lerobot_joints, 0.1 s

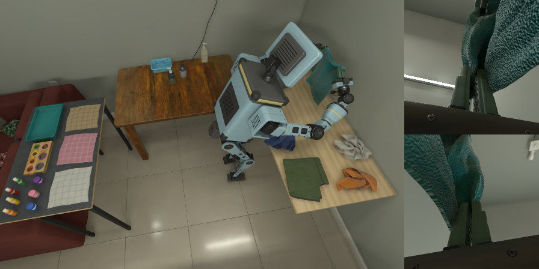R joints 88 8 -44 62 155 -49 -87, 620 65 1239, 2 89 46, -100 2 -1, 4. L joints 91 38 -46 53 -6 81 99, 620 259 1237, 0 -89 46, 100 0 0, 7. Torso joints 440. Base. Camera -406 -939 2207, 5 55 -83, 99 -14 -4
{"right_j1.pos": 88.1, "right_j2.pos": 7.5, "right_j3.pos": -44.0, "right_j4.pos": 62.1, "right_j5.pos": 155.2, "right_j6.pos": -48.8, "right_j7.pos": -86.8, "right_grip.pos": 3, "left_j1.pos": 90.9, "left_j2.pos": 38.4, "left_j3.pos": -45.8, "left_j4.pos": 53.2, "left_j5.pos": -5.9, "left_j6.pos": 80.6, "left_j7.pos": 98.7, "left_grip.pos": 6, "t1.pos": 439.7, "forward.pos": 0.0, "left.pos": 0.0, "turn_left.pos": 0.0}

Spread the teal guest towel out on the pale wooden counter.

{"right_j1.pos": 87.0, "right_j2.pos": 9.1, "right_j3.pos": -42.8, "right_j4.pos": 66.1, "right_j5.pos": 153.5, "right_j6.pos": -47.7, "right_j7.pos": -84.4, "right_grip.pos": 0, "left_j1.pos": 89.5, "left_j2.pos": 40.2, "left_j3.pos": -45.2, "left_j4.pos": 59.0, "left_j5.pos": -5.4, "left_j6.pos": 76.9, "left_j7.pos": 98.9, "left_grip.pos": 6, "t1.pos": 439.6, "forward.pos": 0.0, "left.pos": 0.0, "turn_left.pos": 0.0}
